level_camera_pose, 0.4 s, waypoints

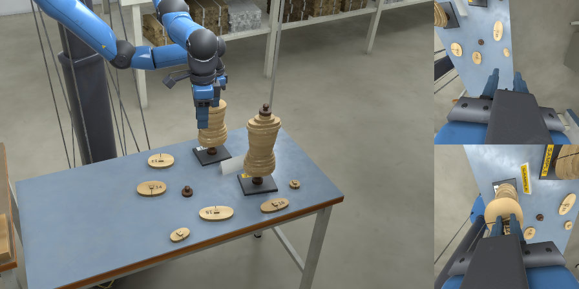R 14 908 1421, 0 100 0, 40 0 -92, 17. L -22 699 1004, 0 100 0, 12 0 -99, 34. Base. Camera 1166, 2 62 79, 100 -3 0
R503727605500600500540500408017 L495675501500600500512500401034 B500500500

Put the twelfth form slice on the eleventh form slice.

R503727605500600500540500408032
